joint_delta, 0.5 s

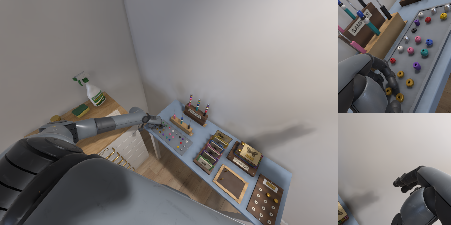R joints 53 144 -56 111 -44 53 167, 422 -436 1374, 0 0 -100, 100 0 0, 96, tips 17 -13 122, 29 106 123, 6 107 125, -18 107 121. L joints 14 56 -48 91 75 -30 -36, 489 270 815, 1 0 -100, -62 78 0, 11, tips 17 -27 107, 26 -65 109, 6 -44 75, -13 -40 67. Torso joints 826. Base. Head 22 53. Camera 119 27 1572, 56 23 -80, 37 -93 0

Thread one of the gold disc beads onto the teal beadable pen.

L503487496481505504486501t500500500i500500500m500500499r500500500
